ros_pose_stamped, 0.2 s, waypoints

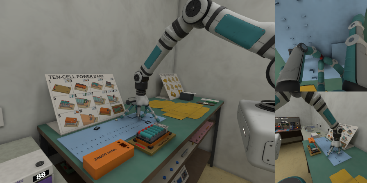R 631 -155 8, 1 -4 -100, 36 -93 4, 14, tips 0 -15 132, 109 -35 133, 9 12 132, -9 12 133, -111 -36 131. Base. Camera 221 526 305, 53 -83 -16, -84 -54 3
pose: {position: {x: 0.6313, y: -0.1551, z: 0.0078}, orientation: {x: 0.982, y: 0.186, z: 0.002, w: 0.020}}
gripper: {position: 0.0144}
thumb: {thumb_x: 0.0000, thumb_y: -0.0154, thumb_z: 0.1323}
index: {index_x: 0.1086, index_y: -0.0351, index_z: 0.1331}
middle: {middle_x: 0.0090, middle_y: 0.0119, middle_z: 0.1323}
ring: {ring_x: -0.0090, ring_y: 0.0124, ring_z: 0.1327}
little: {little_x: -0.1115, little_y: -0.0361, little_z: 0.1305}
base: {forward: 0.0000, left: 0.0000, turn_left: 0.000}

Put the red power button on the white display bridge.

pose: {position: {x: 0.6316, y: -0.1551, z: 0.0077}, orientation: {x: 0.982, y: 0.186, z: 0.002, w: 0.020}}
gripper: {position: 0.0052}
thumb: {thumb_x: 0.0000, thumb_y: -0.0104, thumb_z: 0.1323}
index: {index_x: 0.1129, index_y: -0.0363, index_z: 0.1288}
middle: {middle_x: 0.0060, middle_y: 0.0079, middle_z: 0.1323}
ring: {ring_x: -0.0060, ring_y: 0.0084, ring_z: 0.1327}
little: {little_x: -0.1125, little_y: -0.0371, little_z: 0.1295}
